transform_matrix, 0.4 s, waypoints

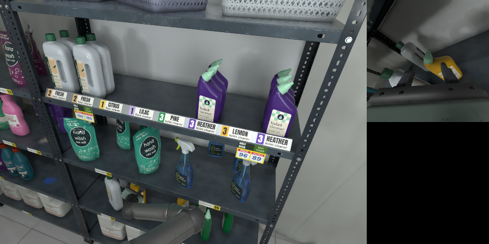R 604 235 215, 83 42 -36, 17 -81 -56, 62. Base. Camera -145 -289 1240, 80 26 -54, 33 -94 3
matrix: 0.528 0.170 0.832 0.604 -0.405 -0.811 0.422 0.235 0.747 -0.560 -0.360 0.215; gripper: 0.062
base: 0.000 0.000 0.000

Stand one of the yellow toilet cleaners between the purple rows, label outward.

matrix: 0.531 0.178 0.828 0.662 -0.400 -0.809 0.430 0.264 0.747 -0.560 -0.359 0.191
